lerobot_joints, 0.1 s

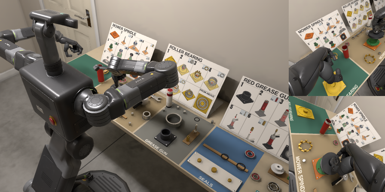R joints 96 16 -104 116 -126 60 -109, 370 81 154, 0 -1 -100, 74 67 0, 14, tips 15 26 124, 15 68 126, 6 44 74, -10 40 66, -22 39 59. L joints 67 101 -73 106 124 -53 -20, 346 433 201, -11 -32 -94, -94 34 -1, 18, tips 17 -24 106, 17 -70 107, 6 -43 74, -10 -41 66, -21 -39 60. Torso joints 361. Base. Camera -384 -811 1054, 56 51 -65, 67 -74 0
{"right_j1.pos": 96.0, "right_j2.pos": 16.1, "right_j3.pos": -103.6, "right_j4.pos": 116.1, "right_j5.pos": -125.9, "right_j6.pos": 60.2, "right_j7.pos": -109.5, "right_grip.pos": 15, "right_thumb_x.pos": 15.2, "right_thumb_y.pos": 26.1, "right_thumb_z.pos": 124.2, "right_index_x.pos": 15.3, "right_index_y.pos": 67.6, "right_index_z.pos": 125.9, "right_middle_x.pos": 6.4, "right_middle_y.pos": 43.7, "right_middle_z.pos": 74.2, "right_ring_x.pos": -10.1, "right_ring_y.pos": 40.1, "right_ring_z.pos": 66.1, "right_little_x.pos": -21.6, "right_little_y.pos": 38.9, "right_little_z.pos": 59.5, "left_j1.pos": 67.1, "left_j2.pos": 101.1, "left_j3.pos": -73.1, "left_j4.pos": 105.6, "left_j5.pos": 124.1, "left_j6.pos": -52.9, "left_j7.pos": -20.5, "left_grip.pos": 18, "left_thumb_x.pos": 16.5, "left_thumb_y.pos": -24.0, "left_thumb_z.pos": 106.0, "left_index_x.pos": 17.1, "left_index_y.pos": -70.0, "left_index_z.pos": 107.4, "left_middle_x.pos": 6.3, "left_middle_y.pos": -43.3, "left_middle_z.pos": 74.2, "left_ring_x.pos": -9.9, "left_ring_y.pos": -40.5, "left_ring_z.pos": 66.3, "left_little_x.pos": -20.9, "left_little_y.pos": -39.3, "left_little_z.pos": 59.7, "t1.pos": 361.0, "forward.pos": 0.0, "left.pos": 0.0, "turn_left.pos": 0.0}

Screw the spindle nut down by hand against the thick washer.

{"right_j1.pos": 97.4, "right_j2.pos": 19.5, "right_j3.pos": -105.5, "right_j4.pos": 112.7, "right_j5.pos": -114.8, "right_j6.pos": 45.0, "right_j7.pos": -135.6, "right_grip.pos": 8, "right_thumb_x.pos": 15.2, "right_thumb_y.pos": 31.2, "right_thumb_z.pos": 124.2, "right_index_x.pos": 15.3, "right_index_y.pos": 60.6, "right_index_z.pos": 124.9, "right_middle_x.pos": 6.4, "right_middle_y.pos": 43.8, "right_middle_z.pos": 74.3, "right_ring_x.pos": -10.2, "right_ring_y.pos": 40.1, "right_ring_z.pos": 65.6, "right_little_x.pos": -21.3, "right_little_y.pos": 38.8, "right_little_z.pos": 59.5, "left_j1.pos": 67.1, "left_j2.pos": 101.1, "left_j3.pos": -73.2, "left_j4.pos": 105.5, "left_j5.pos": 124.2, "left_j6.pos": -53.0, "left_j7.pos": -20.6, "left_grip.pos": 18, "left_thumb_x.pos": 16.6, "left_thumb_y.pos": -24.7, "left_thumb_z.pos": 106.0, "left_index_x.pos": 16.8, "left_index_y.pos": -69.9, "left_index_z.pos": 107.2, "left_middle_x.pos": 6.3, "left_middle_y.pos": -43.3, "left_middle_z.pos": 73.6, "left_ring_x.pos": -9.9, "left_ring_y.pos": -40.5, "left_ring_z.pos": 65.8, "left_little_x.pos": -21.4, "left_little_y.pos": -39.1, "left_little_z.pos": 58.9, "t1.pos": 360.9, "forward.pos": -0.2, "left.pos": -0.1, "turn_left.pos": 0.0}
